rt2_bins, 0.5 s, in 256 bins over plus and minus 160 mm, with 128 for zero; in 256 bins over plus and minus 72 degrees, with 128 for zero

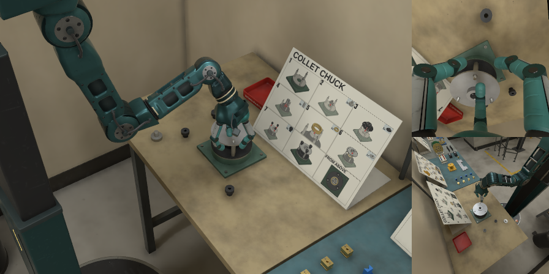R 444 -126 984, 1 0 -100, -49 87 -1, 49, tips 0 -33 153, 29 17 152, -28 16 152. Base. Camera -266 -998 2101, 41 58 -70, 81 -59 -1

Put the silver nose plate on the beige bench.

0 168 177 129 128 128 125 170 128 128 128 128 128 128 128 128 128 128 128 128
